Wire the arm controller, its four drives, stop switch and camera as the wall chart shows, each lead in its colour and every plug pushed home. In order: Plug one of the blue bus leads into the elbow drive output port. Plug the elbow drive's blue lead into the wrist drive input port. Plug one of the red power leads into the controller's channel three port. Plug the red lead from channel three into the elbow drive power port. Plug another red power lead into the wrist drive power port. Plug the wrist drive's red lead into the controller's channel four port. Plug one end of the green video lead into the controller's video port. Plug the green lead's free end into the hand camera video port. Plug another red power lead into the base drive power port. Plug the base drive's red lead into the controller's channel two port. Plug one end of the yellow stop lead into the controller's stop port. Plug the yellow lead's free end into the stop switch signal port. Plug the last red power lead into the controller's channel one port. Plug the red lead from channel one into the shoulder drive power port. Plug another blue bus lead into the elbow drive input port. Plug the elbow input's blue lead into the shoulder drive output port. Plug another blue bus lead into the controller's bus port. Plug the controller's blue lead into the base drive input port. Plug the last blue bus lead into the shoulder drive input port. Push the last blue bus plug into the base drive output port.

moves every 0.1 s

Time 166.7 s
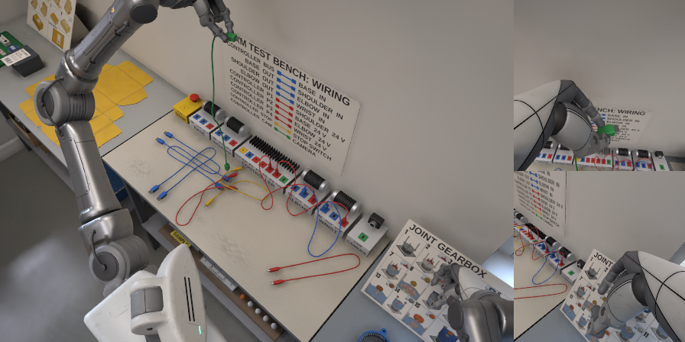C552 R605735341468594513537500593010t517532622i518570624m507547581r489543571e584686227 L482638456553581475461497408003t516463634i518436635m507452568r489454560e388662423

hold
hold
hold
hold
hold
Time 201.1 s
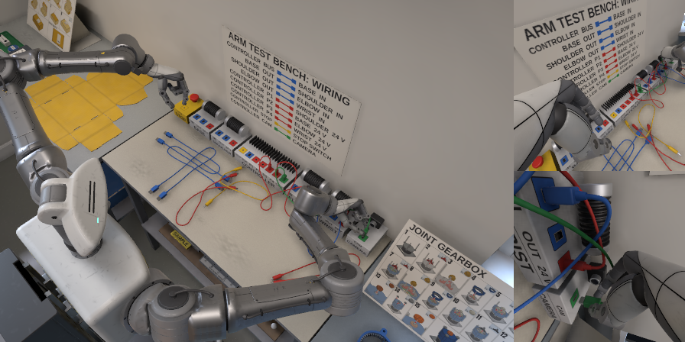C552 R587792414560557444568500573002t516538633i520563635m507549568r489546560e549731340 L434735502514594469409500458013t515470634i517429635m507453580r489456571e321684475

Rt501516495r500501500
Rt502516495
Rt501517495
R500499499501500499500t501517495m500500501
R500500499502501498500t501517495r500499500
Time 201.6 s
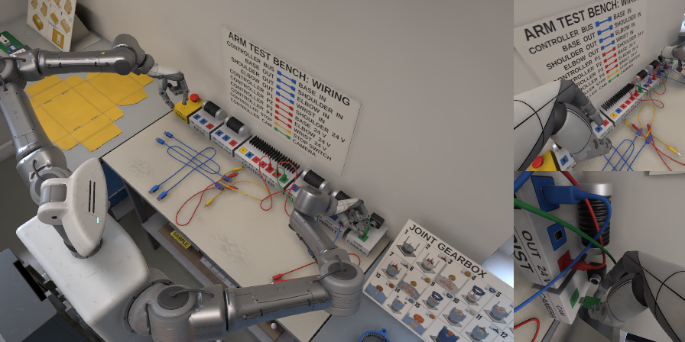C552 R588792414560557445568499573003t516537634i518563635m507549567r489547560e549731340 L434735502514594469409500458013t515470634i517429635m507453580r489456571e321684475

R500501499503502497500t501517495
R500501500504503496500t502517494
R500500499504503496500t502517494
R500501499504502495500t502517494
R499501499504502496500t502517495
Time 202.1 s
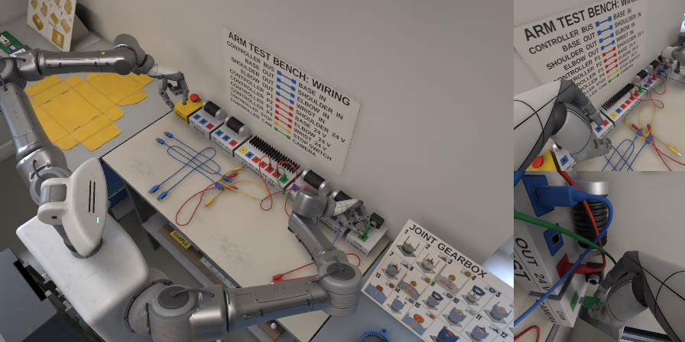C552 R588793414561557445571491570003t516537634i518563635m507549568r489546560e548734341 L434735502514594469409500458013t515470634i517429635m507453580r489456571e321684475

R499502499502501498500t502517495
R500503499t502517495
R500503499500500499500t502517494
R500502499t502517494
R500503499t502517494
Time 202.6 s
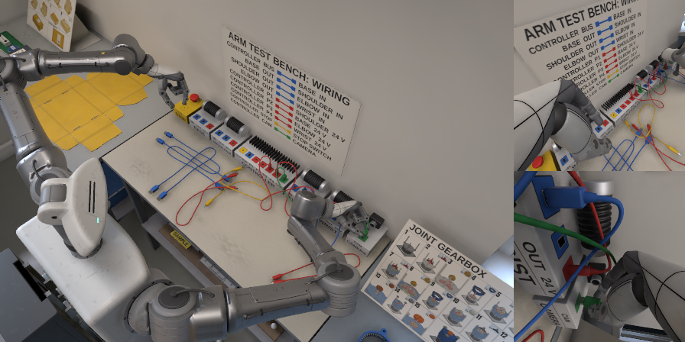C552 R588795414563556446571487569003t516537634i517564635m507549568r489546560e548736341 L434735502514594469409500458013t515470634i517429635m507453580r489456571e321684475

R500504499t502517494
Rt502519494i503480493
R500503498t502522492i504477491
Rt503526490i505474489
Rt503529488i503470486
